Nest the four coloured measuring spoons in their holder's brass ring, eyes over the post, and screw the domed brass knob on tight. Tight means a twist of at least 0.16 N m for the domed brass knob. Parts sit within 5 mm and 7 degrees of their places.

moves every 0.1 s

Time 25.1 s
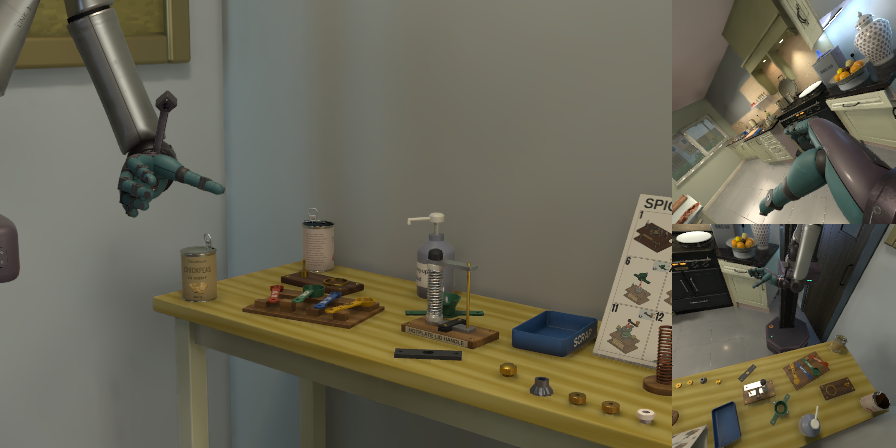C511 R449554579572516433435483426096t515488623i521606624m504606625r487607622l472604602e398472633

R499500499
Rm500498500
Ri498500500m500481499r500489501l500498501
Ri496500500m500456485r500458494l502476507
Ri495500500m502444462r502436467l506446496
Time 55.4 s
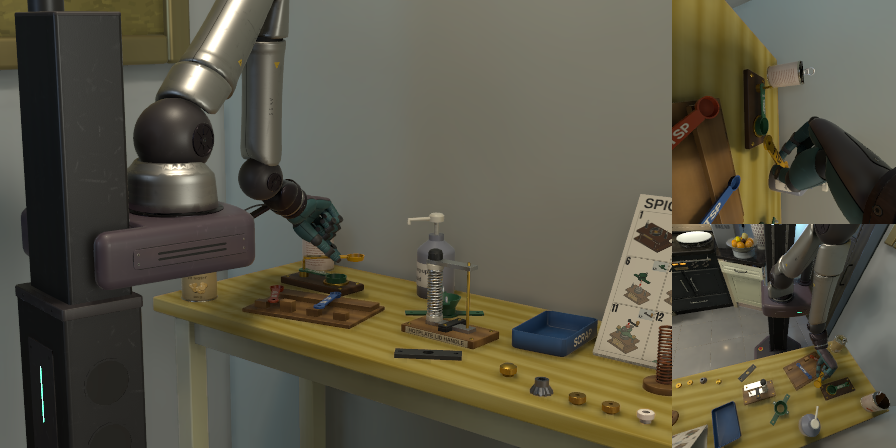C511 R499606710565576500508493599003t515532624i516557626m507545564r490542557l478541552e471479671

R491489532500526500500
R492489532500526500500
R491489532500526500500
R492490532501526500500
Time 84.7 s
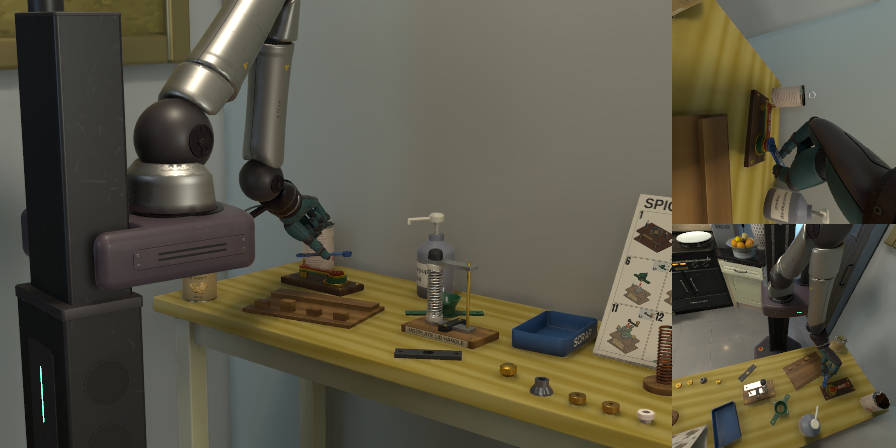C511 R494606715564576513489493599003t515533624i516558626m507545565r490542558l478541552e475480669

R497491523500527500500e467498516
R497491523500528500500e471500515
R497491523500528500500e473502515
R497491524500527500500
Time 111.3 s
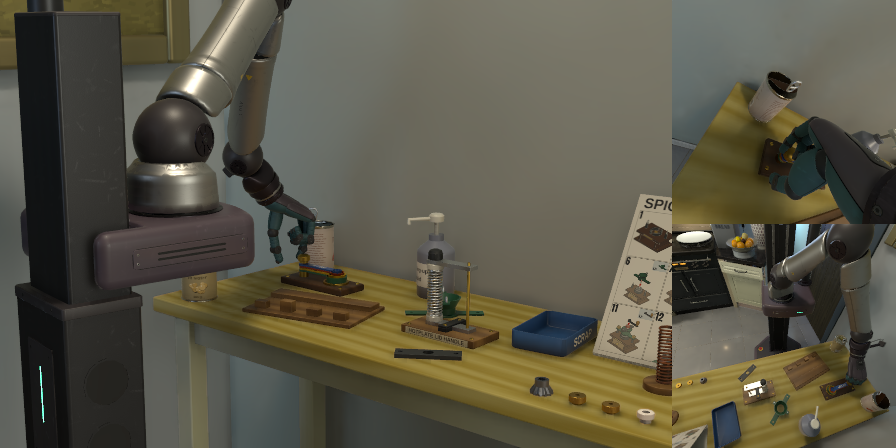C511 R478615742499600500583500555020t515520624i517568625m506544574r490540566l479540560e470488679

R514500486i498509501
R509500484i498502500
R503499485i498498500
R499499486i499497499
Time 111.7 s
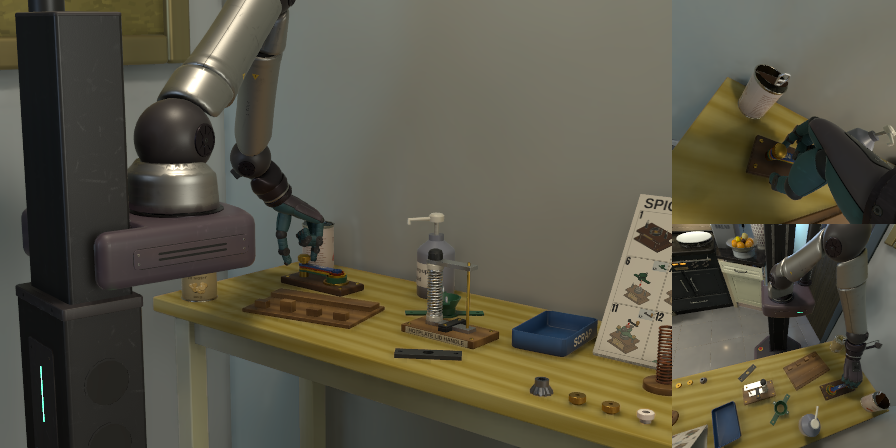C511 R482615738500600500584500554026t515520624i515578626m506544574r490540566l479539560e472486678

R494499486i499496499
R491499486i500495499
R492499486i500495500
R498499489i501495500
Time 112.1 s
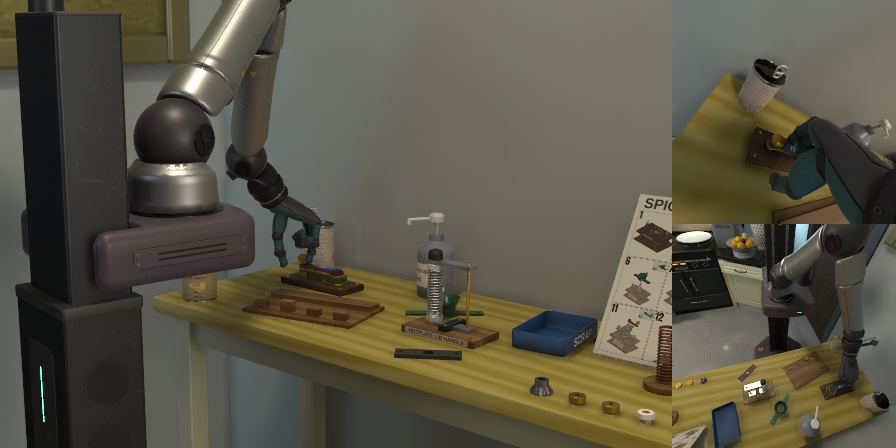C511 R480615734500600500584500554024t515520624i514575625m506543574r490540566l479539560e471485677

R509499498
R518500508i501499500
R517501521
R511502528i500501500
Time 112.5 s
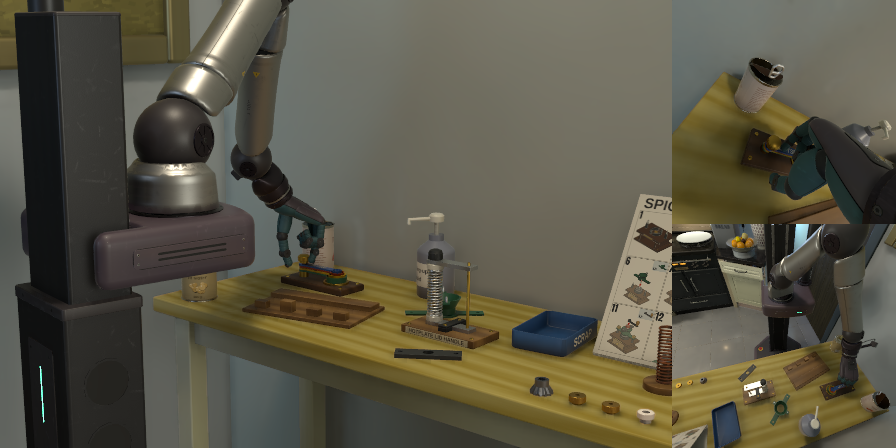C511 R484615735500600500584500554023t515520624i515572625m506543574r490540566l479539560e472486677

R504501524
hold
hold
hold
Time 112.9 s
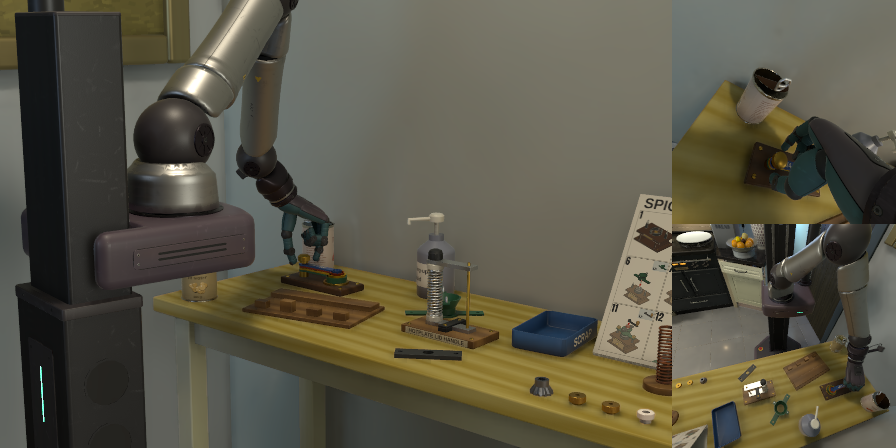C511 R485615742500600500584500554023t515520624i515573625m506544574r490540566l479539560e472488679

hold
Rt500505500i500495500
hold
hold
Rt500504500i500495500
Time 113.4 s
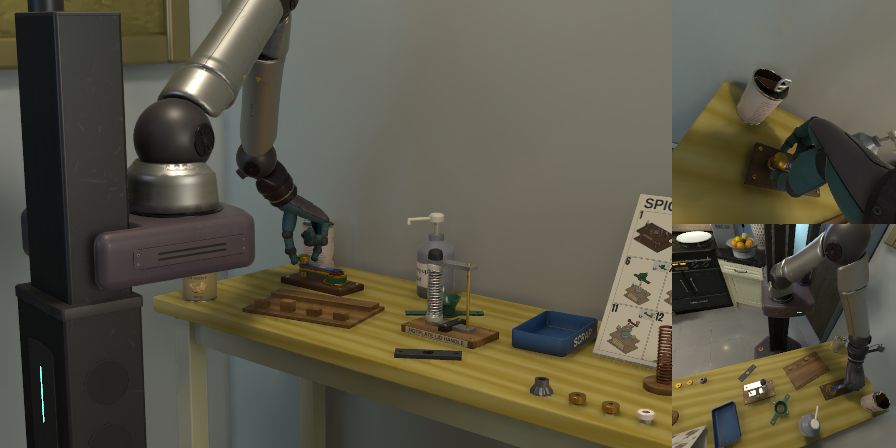C511 R485615742500600500584500554017t515525624i515569625m506543574r490540566l479539560e472488679

Rt500504500i500495500
Ri500495500
Rt500504500i500495500
Rt500499500i500495500
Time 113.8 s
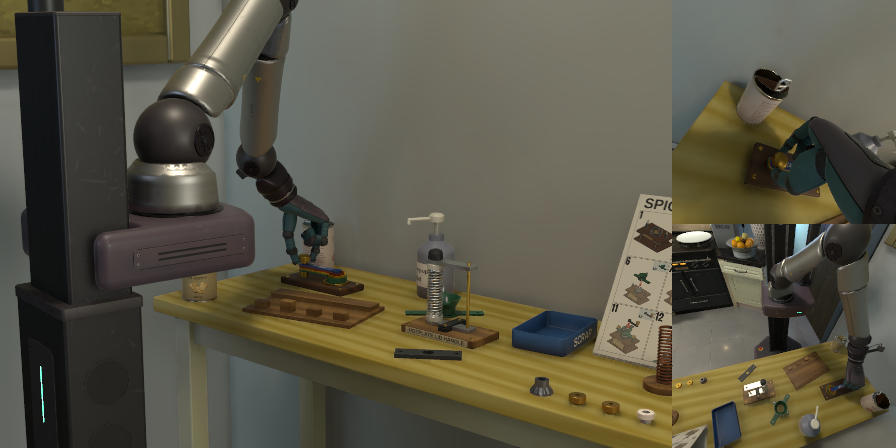C511 R485615742500600500584500554011t515527625i515564626m506544574r490540566l479539560e472488679

Rt500507498i501492498
Rt502522493i504479492m500500497r500500497l500500498
Rt504536485i507468484
Rt505538483i507466482m500500497r500500497l501500497
R499499499500501500500t505538482i507465481m500500497r500500497
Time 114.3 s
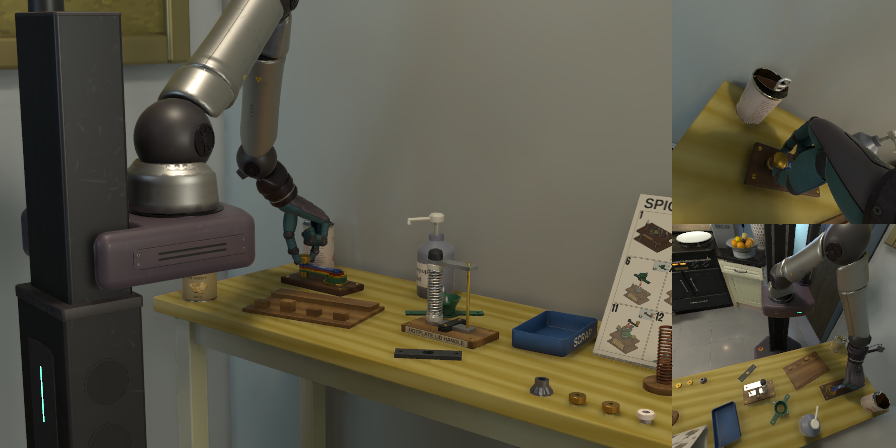C511 R485615741500600500584500554007t513530624i515561625m506544571r490540563l479540558e472488679

R499499500500507500500t507537483m500500497r500500497l501500498
R499499500500514500500m500500497r500500497l500500498
R499499500500519500500m500500497r500500497l500500498
R499499500500522500500
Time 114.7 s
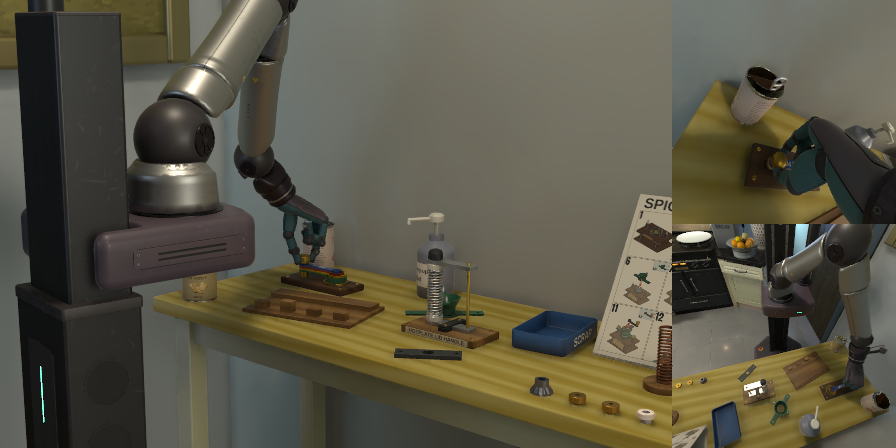C511 R485615741500600500589500545007t512530624i515561625m507544568r490540560l479540555e472489680

R499499500501523500500m500500497r500501497l500501498
R499499499501523501500
R499499499500523501500t509537483i507466482m500500497l500501498
R499499500500523500500
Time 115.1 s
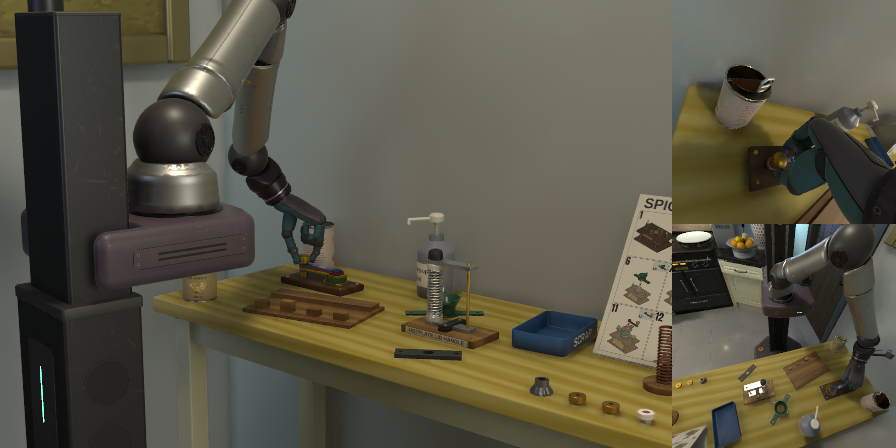C511 R485615741500600500598500522007t512530624i515561625m507544565r490541557l479541553e471492683

R499499500500524500500t510537483m500501498r499501499l500501498
R499499500500524500500
R499498500500524500500
R499499500500523500500t510537482r500502499
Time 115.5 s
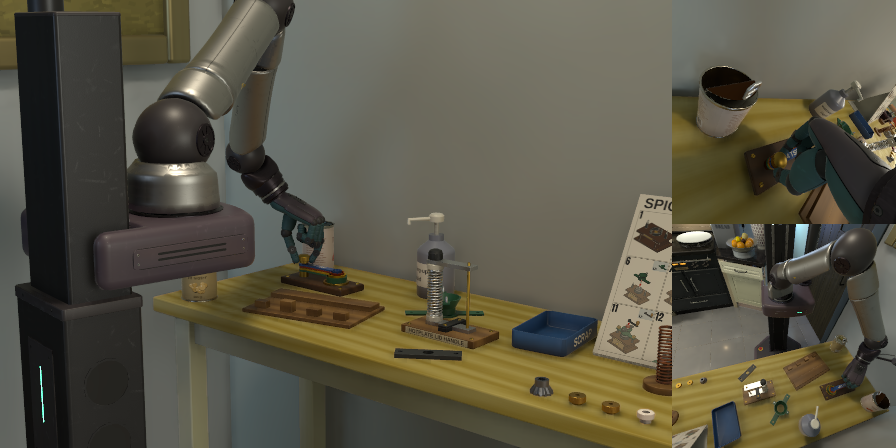C511 R485615741500600500600500497008t513530624i516561625m507545563r490542557l478542551e470495685

R500499500500523500500
R500499500500523500500
R500499501501524500500
R500499501501524500500
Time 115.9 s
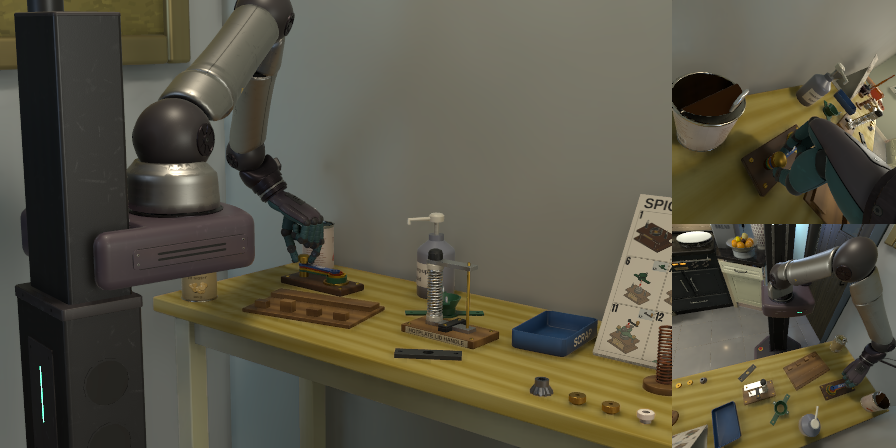C511 R484615741500600500596500473008t514530624i516561625m507545563r490543556l478542551e470499688

R501499501501524500500
R501499501500524500500
R501499501500524500500e499514508
R501499500500524500500
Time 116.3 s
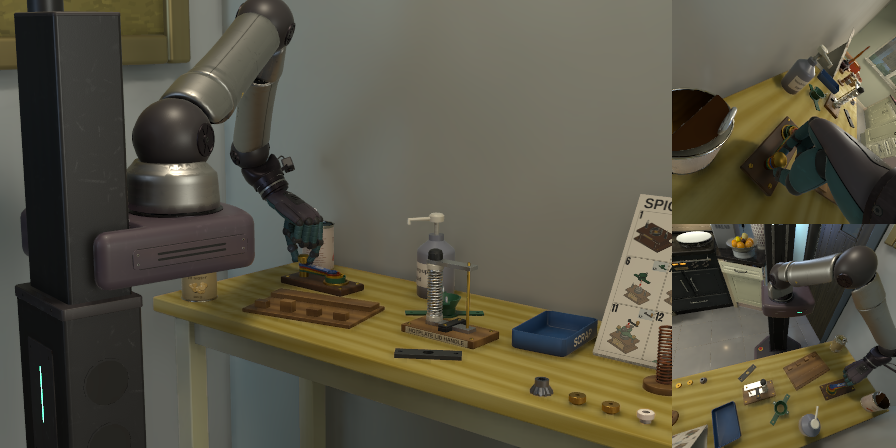C511 R484615741500600500586500449007t513531624i516561625m507545563r490543556l478542551e470503690

R501499500501523500500
R501499500501523500500
R501499500500524500500
R502499500500523500500
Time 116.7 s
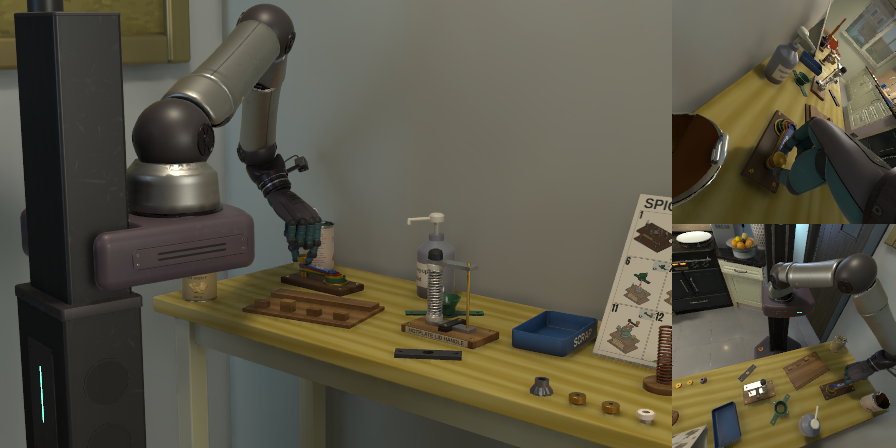C511 R484615741500600500571500430008t513530624i516561625m507545563r490543556l478542551e470506692

R502499500500519500500t511537482
R502499500501515500500
R502499500501511500500
R503499500501509500500
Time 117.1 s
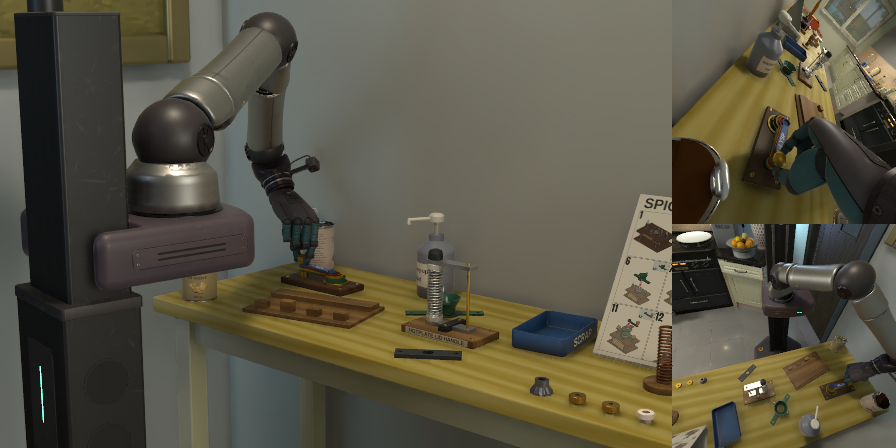C511 R484615741500600500558500418008t515530624i515561625m507545563r490543556l478542551e471509693

R503499500500508500500
R503499500500509500500
R503499500500513500500
R503499500501517500500
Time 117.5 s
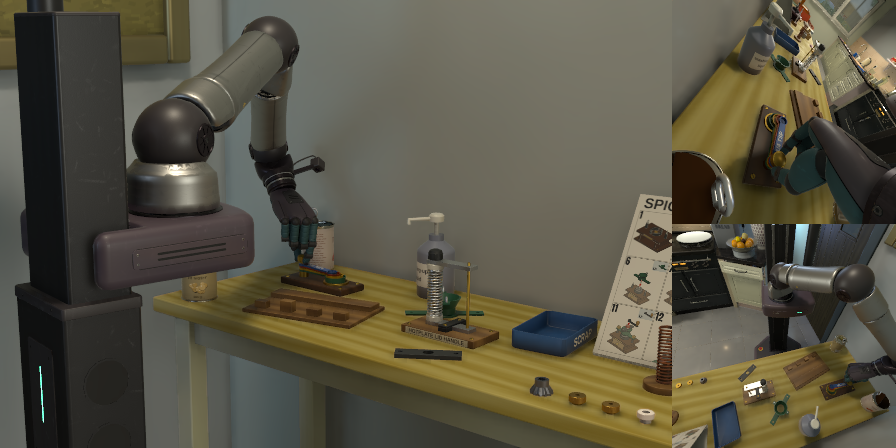C511 R483615741499600499550500413008t516530624i515561625m507545563r490543556l478542551e472511694

R504499500501517500500
R504499500501514500500
R504499500501511499500
R504499500501509499500
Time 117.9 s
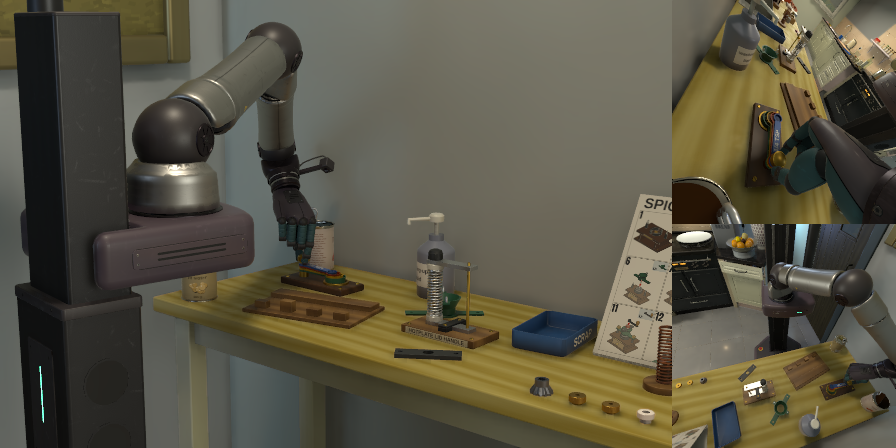C511 R483615741499600500536500407008t516530624i515561625m507545563r490543556l478542551e473514694

R504499500500508499500
R504499500500509500500
R504499499500513500500
R504499499501517500500
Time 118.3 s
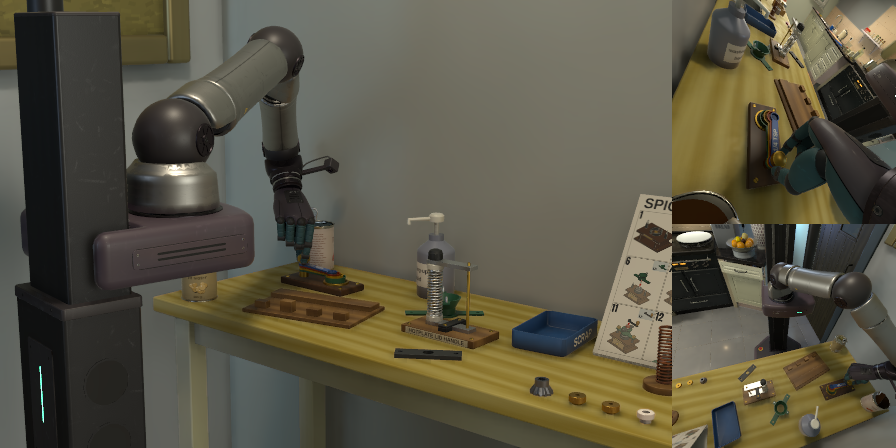C511 R483616741499600500527500404008t516530624i515561625m507545563r490543556l478542551e474515694

R504498499501517499500
R504498499500514499500
R504498499500511499500
R504499499500509499500t506537482
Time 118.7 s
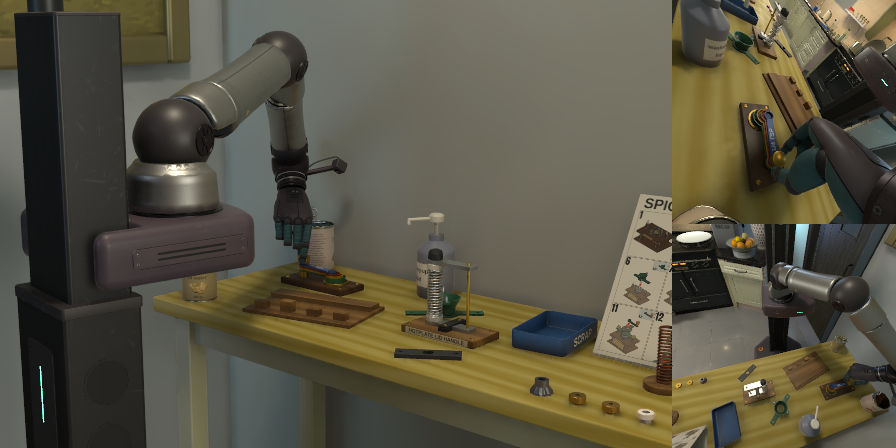C511 R483615742499600500511500401008t517530624i515561625m507545563r490543556l478542551e476517694

R504499499500508499500
R504499499500509499500e509508498
R504498498500513500500e514510496
R504498498501517500500e520512494
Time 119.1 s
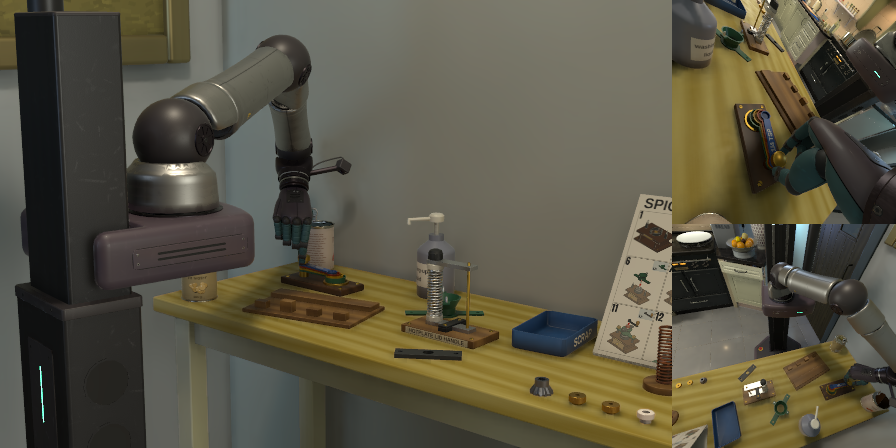C511 R483616742499600500502500400008t515530624i515561625m507545563r490543556l478542551e478519694

R504498498501521500500e519512494
R504499498500522499500e518513494
R504498498500519499500e515511495
R504498498500515499500e513510496
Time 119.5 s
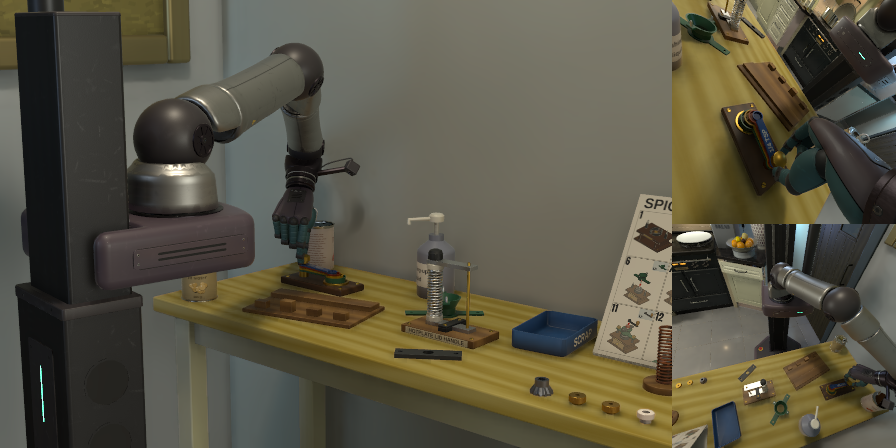C511 R483615742499600500481500402008t514530624i515561625m507545563r490543556l478542551e483522692

R504498498500511500500e510508497
R504498498500509500500e509506495
R503498498500509500500e508506497
R503498498500508499500
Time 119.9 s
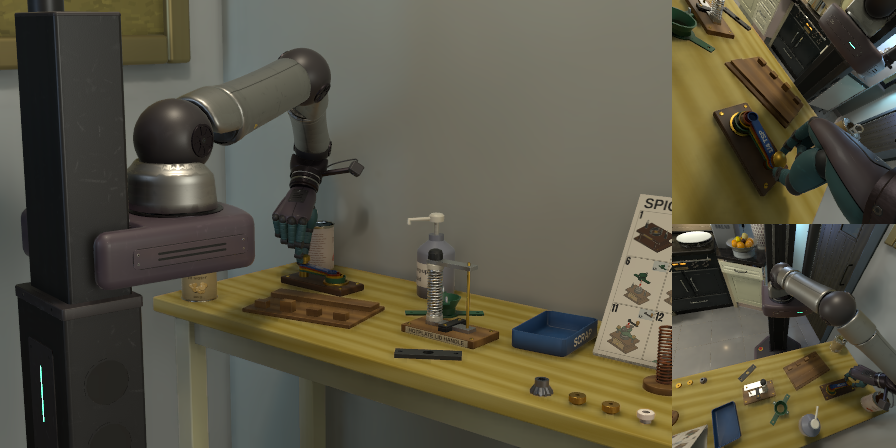C511 R483615742499600500470500404008t514530624i515561625m507545563r490543556l478542551e486524691

R503498498500506499500
hold
hold
Rt510537482
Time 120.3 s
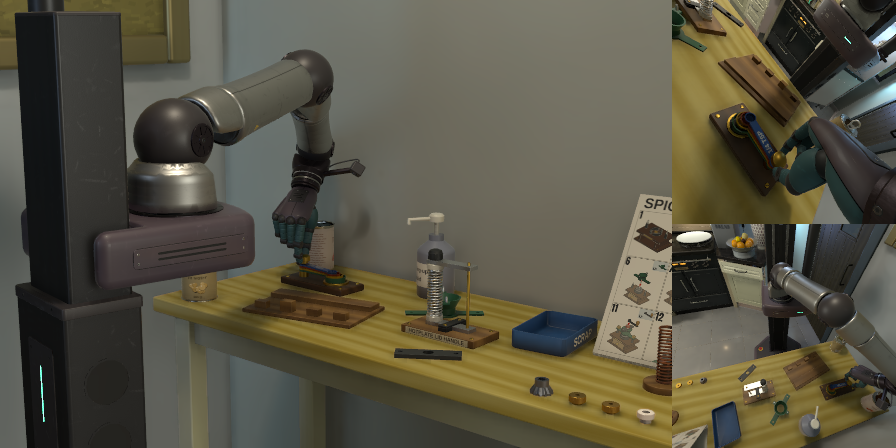C511 R483615742499600500466500406008t514530624i515561625m507545563r490543556l478542551e487525691

hold
R504499497
R500499498500500500500
hold
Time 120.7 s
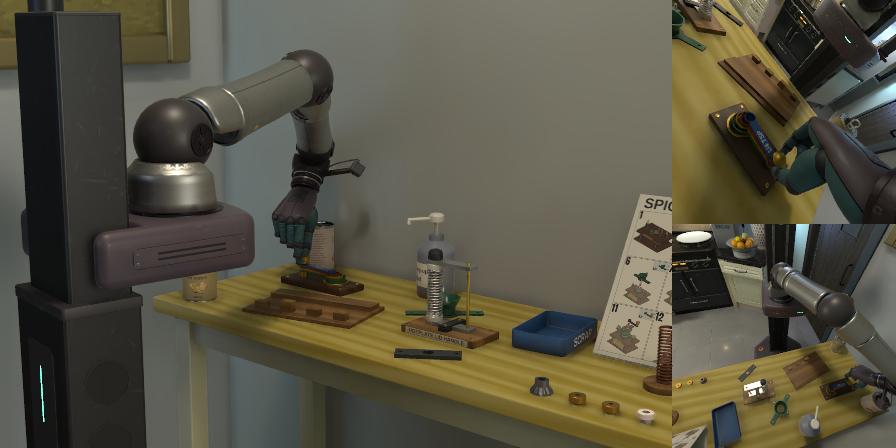C511 R483615742499600500466500406008t516530624i515561625m507545563r490543556l478542551e487525690

hold
R501499498
hold
Rt503526490i504477490
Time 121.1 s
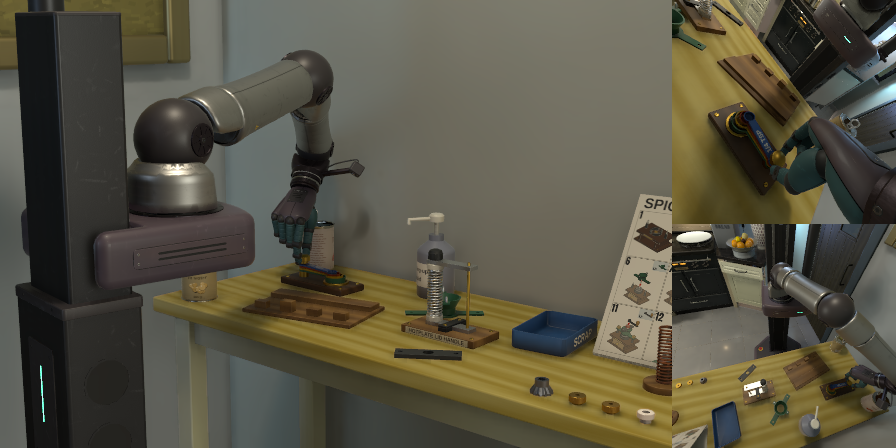C511 R483616742499600500466500406008t519530624i515561625m507545563r490543556l478542551e487525691

Rt500506499i501494499
Rt499498500i500501500
Rt500497500i500503500
Rt500494499i500506499m500500501r500499501l500500501
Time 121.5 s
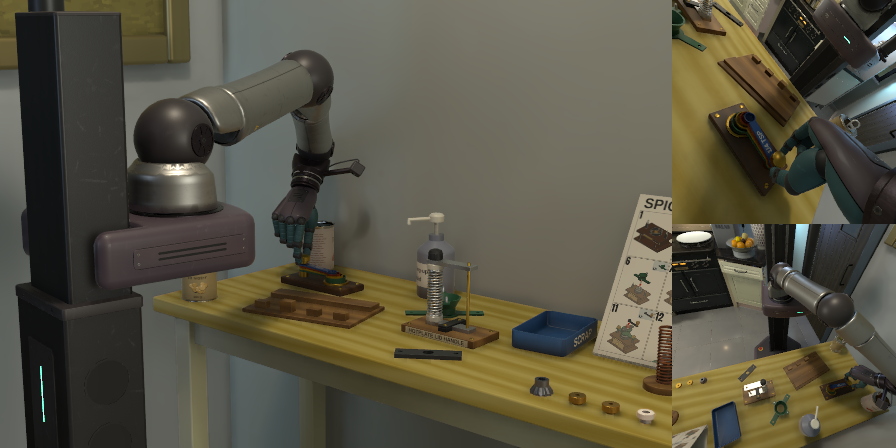C511 R483615742499600500466500406012t518527624i515564625m507545563r490543556l478542551e487525691

Rt499494500i500508500m500498504r500498504l500499504
Rt498496500m500499507r500499503l500499503
Ri500503501m500498508r500498506l501498505
Rt498501500m500500506r500499504l500500503
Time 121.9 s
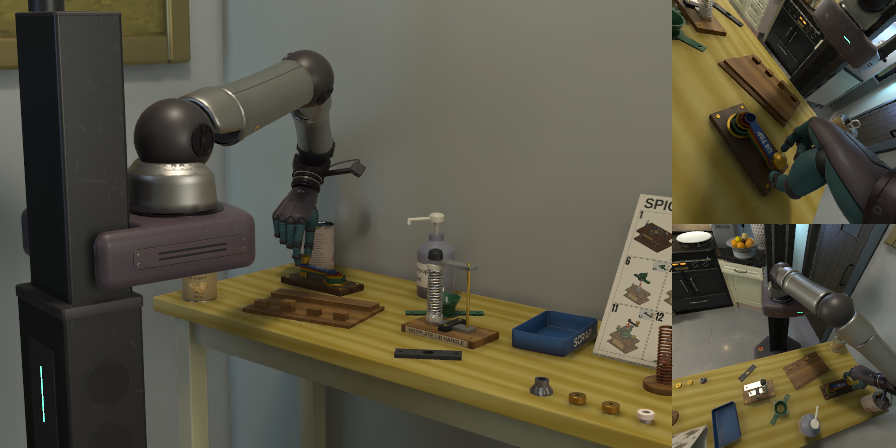C511 R483615742499600500466500406020t516522624i515571625m507543569r490541560l478540554e487525691

Ri500499500m500500504r500500504l500500503
Rr500501503l500500502
Rm499501502r500500502
Rr500500502
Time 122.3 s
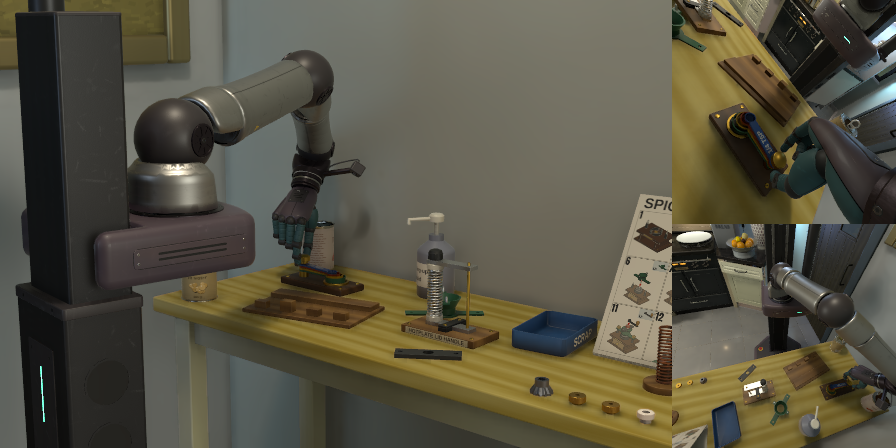C511 R483615742499600500466500406019t515523624i515570625m506543574r490541565l478540558e487525691

Rm500500501r500499501l501500501
Rr500499501
R500499498500499500500t500497500i500503500
R502499498500496499500l500499501
R503499497500492499500
R503498497500487499500
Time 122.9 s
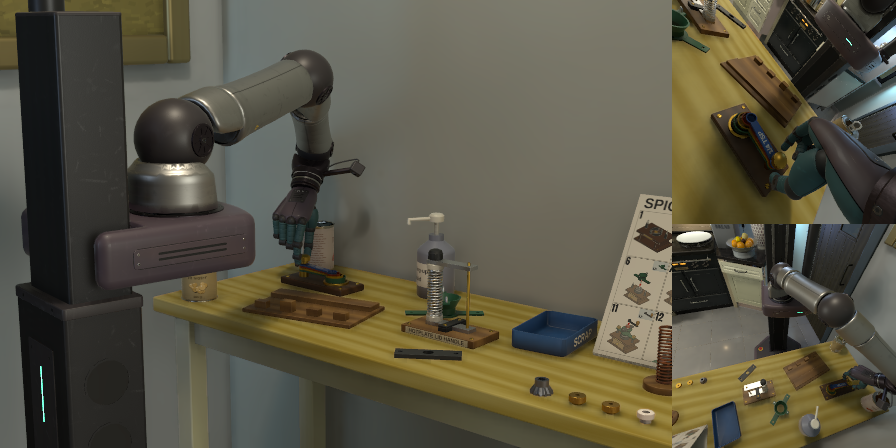C511 R484615742499600500469500405023t515520624i515573625m507543574r490540566l479539559e486525691

R502498498500482500500
R501498498500479500500
R501499499500476500500
R501499498500475500500
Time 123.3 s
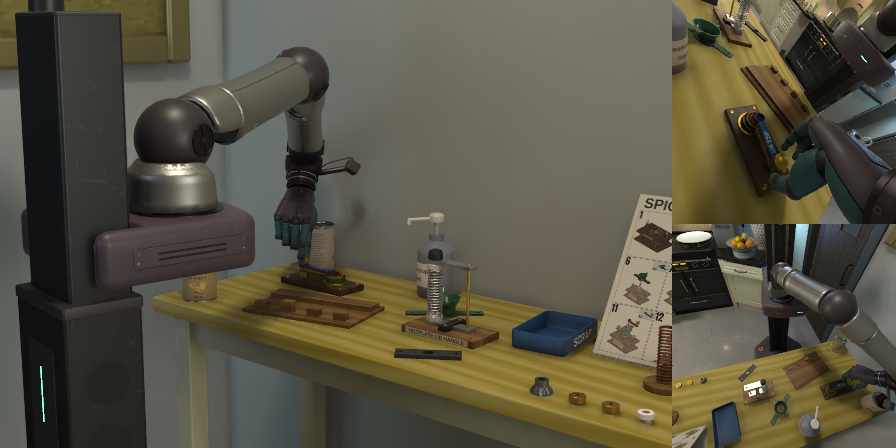C511 R484615741499600500489500401023t515520624i515573625m507543574r490540566l479539560e484523692

R500499499501474500500
R500499499501474500500
R500499499500473500500
R501499499500473499500
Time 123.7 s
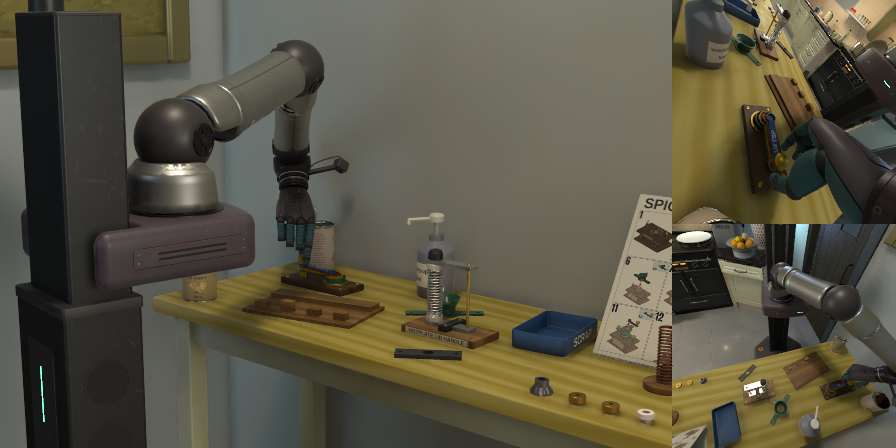C511 R484615742499600500517500401023t515520624i515573625m507543574r490540566l479539560e482520692

R500499498500474499500
R500499498500474500500
R500498498500474500500
R500498499500474500500
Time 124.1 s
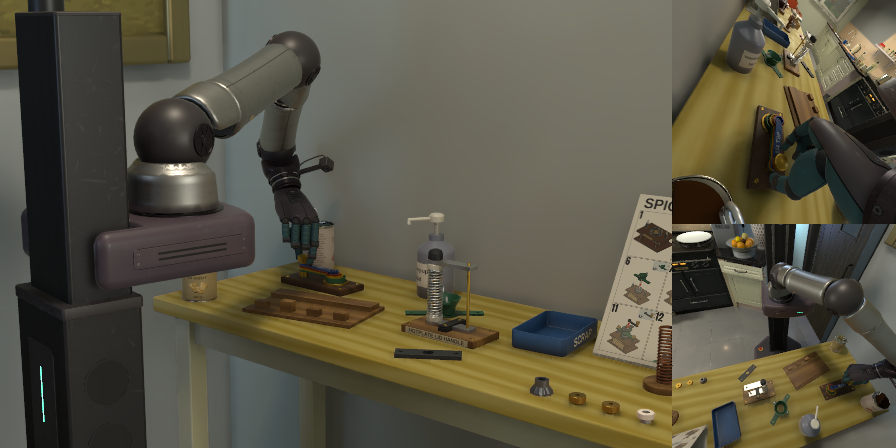C511 R485615741500600500544500410023t515520624i515573625m507543574r490540566l479539560e481517691

R500499499500474500500
R500499499500474500500e494485497
R501499498500474499500
R500499498500474499500
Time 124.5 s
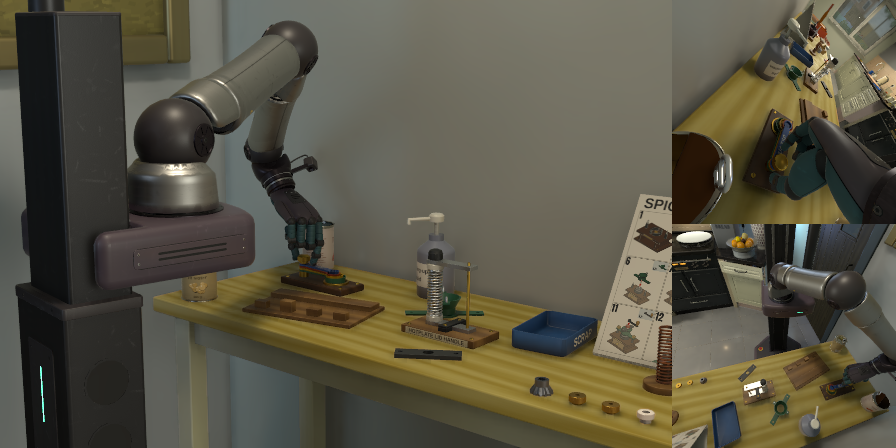C511 R485615741499600500567500426023t515520624i515573625m507543574r490540566l479539560e480512690

R501499498500474499500
R500499499500473500500
R501498499501473500500
R500499499501474500500
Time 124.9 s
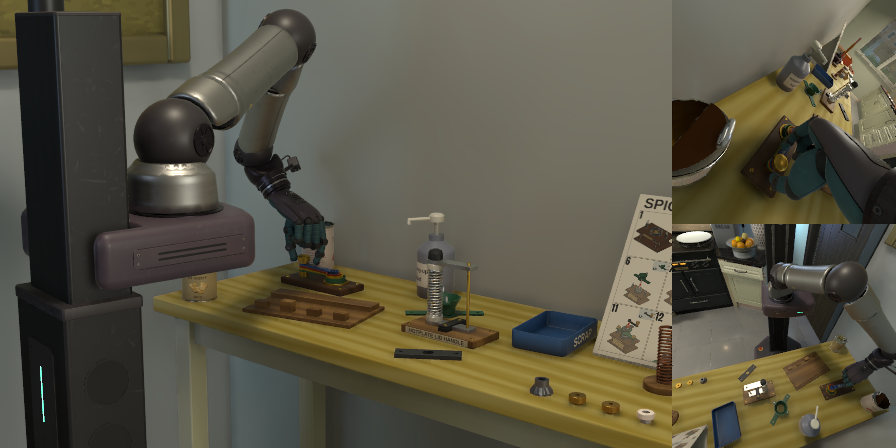C511 R485615741500600499586500448023t515520624i515573625m507543574r490540566l479539560e479507688

R500498499501474500500
R500499498500474500500
R500499498500474500500
R500499498500474500500
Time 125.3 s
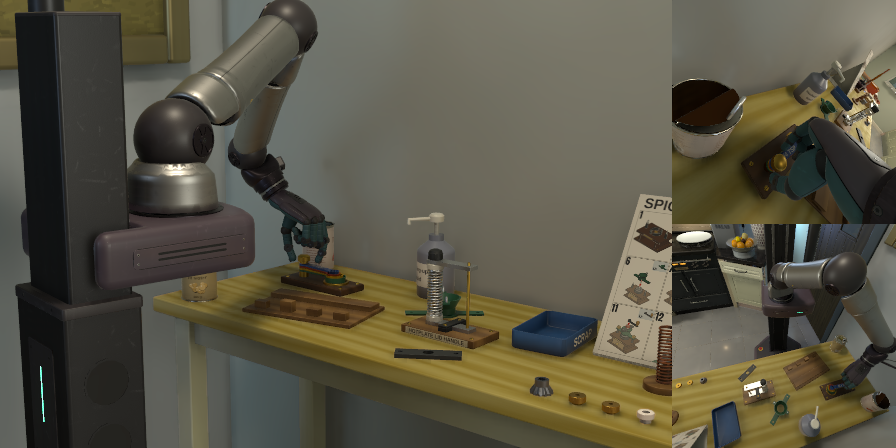C511 R485615741500600500597500474023t515520624i515573625m507543574r490540566l479539560e480503685

R500499499500474500500
R500499499500474500500
R500499498500474500500
R501499498500474500500
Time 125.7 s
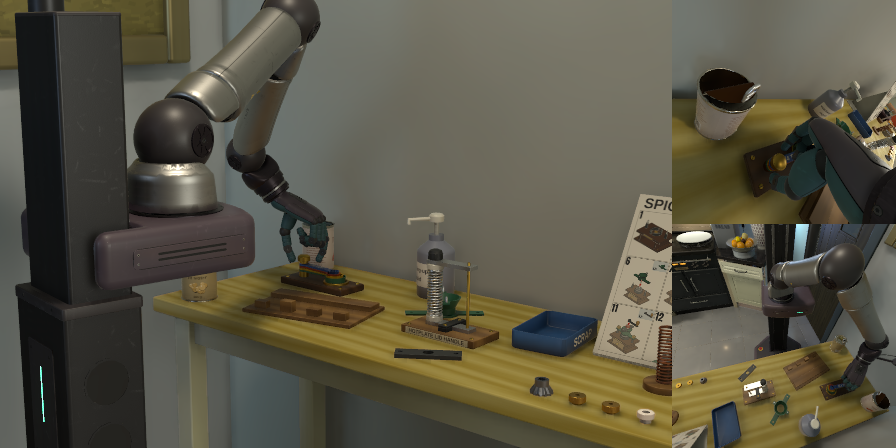C511 R485615741500600500600500502023t515520624i515573625m507543574r490540566l479539560e481499682

R500499498500474500500
R500498499501473500500
R500499498501474500500
R500499498501476500500
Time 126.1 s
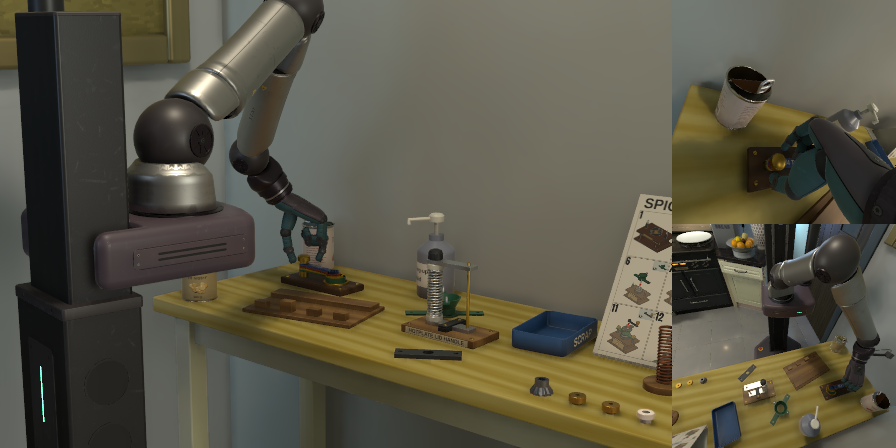C511 R485615741500600500595500530023t515520624i515573625m507543574r490540566l479539560e483495678

R500499498500479500500
R500499498500482500500
R500499499500485500500
hold
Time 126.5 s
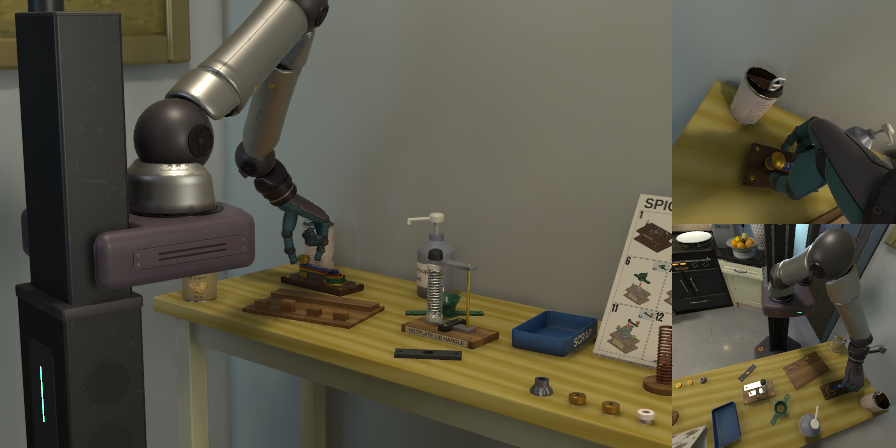C511 R485615741500600500587500550023t515520624i515573625m507543574r490540566l479539560e484493676

hold
hold
hold
Rt500502500i500498500
Rt500505500i500495500
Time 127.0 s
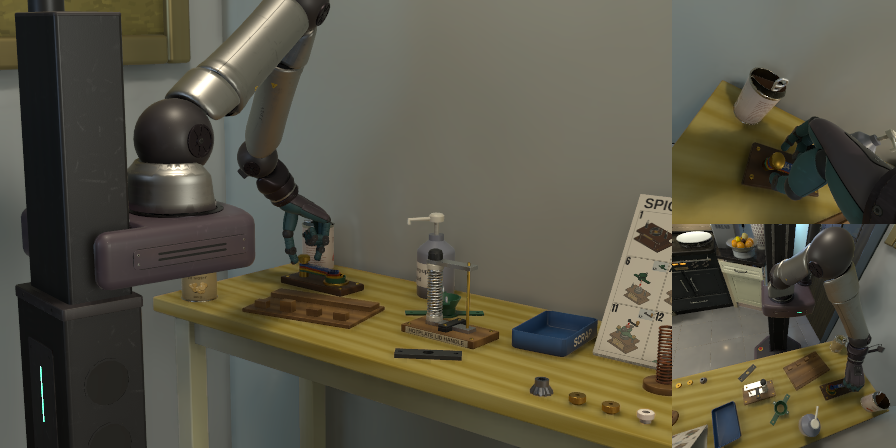C511 R485615741500600500585500553022t515521624i515573625m507543574r490540566l479539560e485493675

hold
Rt500504500i500495500
Rt500503500i500495500
Rt500503500i500495500
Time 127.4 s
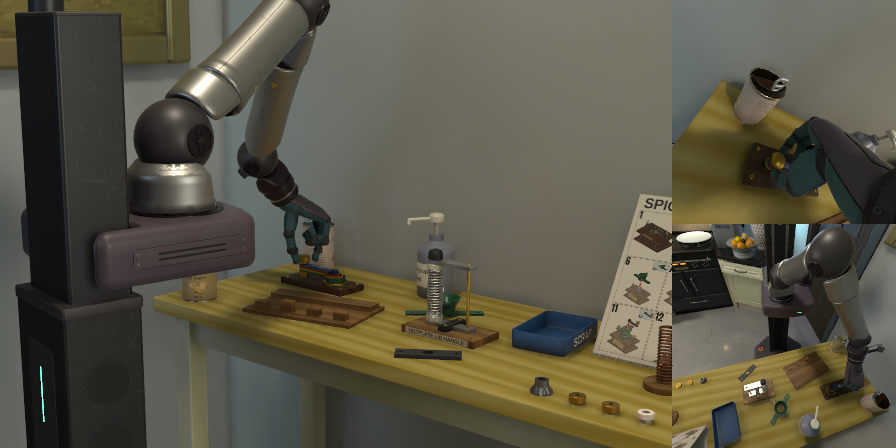C511 R485615741500600500585500553014t515526624i515566626m507543574r490540566l479539560e485493675

Rt500503500i500495500
Rt500504500i500495500
Rt500499500i500495500
hold
Rt501511497i502489496m500500499l500500499
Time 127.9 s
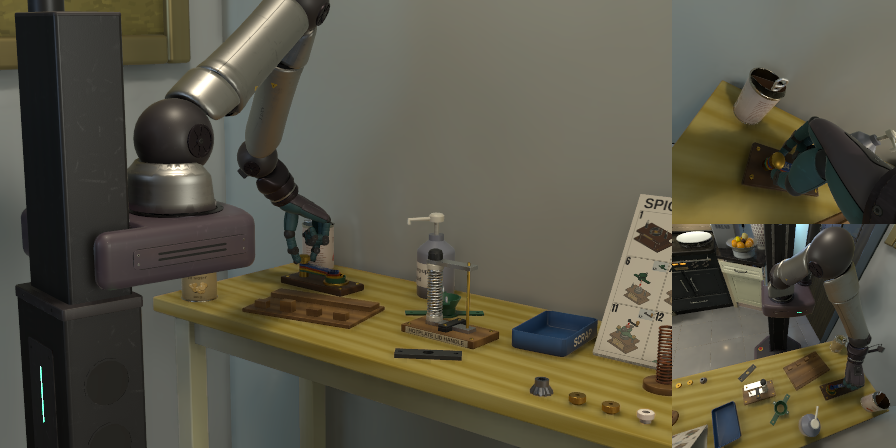C511 R486615741500600500585500553012t515526624i515561626m507543574r490540566l479539560e485493675

Rt502526491i504476489m500500497r500500497l501500498
Rt504538484i507465481l501500497
R499499498500504500500t505537484i507466481m500500497r500500497
R499498499500511500500t505537484i507466481m500500497r500500497l501500497
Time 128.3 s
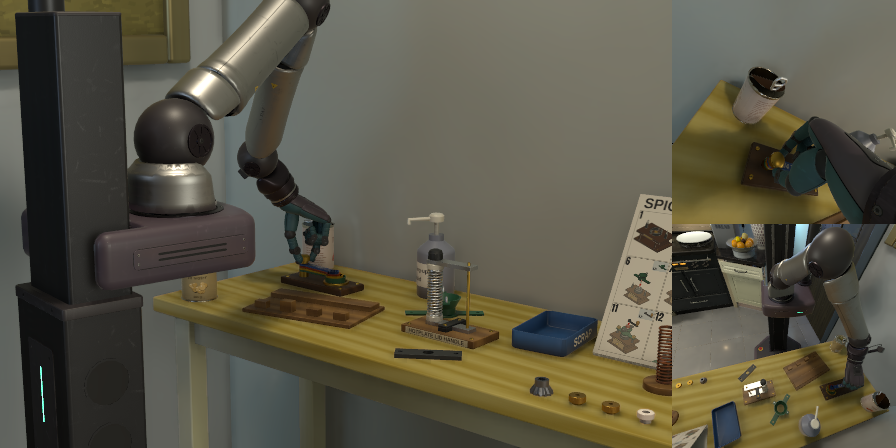C511 R486615741500600500586500552007t514529624i516559625m507543571r490540563l479539557e485493675

R499498499500518500500m500500497r500500497
R499499499500521500500m500500497r500500497l501501498
R499499498500523500500t508536484m500500497r500500497l500500498
R499499498500523500500
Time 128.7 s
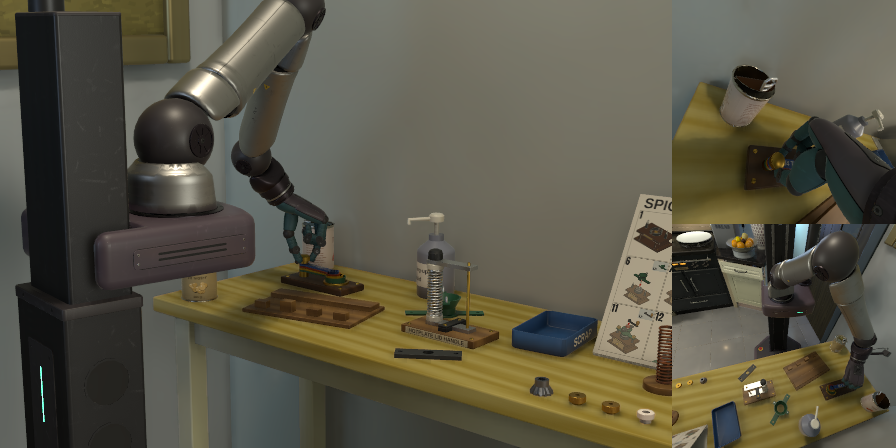C511 R486615741500600500595500532006t511530624i516559625m507544567r491540559l479539554e483495678

R499499498500523500500m500500497r500501498l500500498
R499499498500523500500
R499498498500523500500t510536483m500500497r499501498l500501499
R499498499500524500500
